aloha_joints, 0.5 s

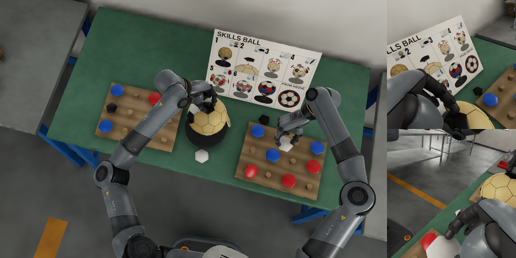R joints 90 56 -90 64 148 -93 -67, 561 -209 991, -41 -5 -91, -13 99 0, 20, tips 16 22 123, 26 72 125, 6 45 65, -13 43 58. L joints 57 44 -30 88 84 -80 22, 638 89 1044, -34 -34 -88, -84 53 12, 11, tips 17 -28 123, 25 -65 125, 6 -45 64, -14 -42 57. Torso joints 626. Base. Camera 103 66 2334, 32 5 -95, 14 -99 0
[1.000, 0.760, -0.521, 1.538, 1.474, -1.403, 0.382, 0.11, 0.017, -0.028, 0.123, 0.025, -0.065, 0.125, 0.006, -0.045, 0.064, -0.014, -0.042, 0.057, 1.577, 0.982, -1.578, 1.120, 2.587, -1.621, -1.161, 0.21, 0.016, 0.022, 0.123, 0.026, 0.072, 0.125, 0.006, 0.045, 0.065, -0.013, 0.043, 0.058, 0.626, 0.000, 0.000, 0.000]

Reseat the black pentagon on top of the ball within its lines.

[0.999, 0.759, -0.522, 1.538, 1.473, -1.402, 0.382, 0.17, 0.017, -0.023, 0.123, 0.025, -0.069, 0.125, 0.006, -0.044, 0.074, -0.013, -0.040, 0.066, 1.577, 0.981, -1.578, 1.119, 2.587, -1.622, -1.161, 0.05, 0.017, 0.028, 0.122, 0.026, 0.067, 0.124, 0.006, 0.045, 0.064, -0.014, 0.042, 0.058, 0.626, 0.000, 0.000, 0.000]
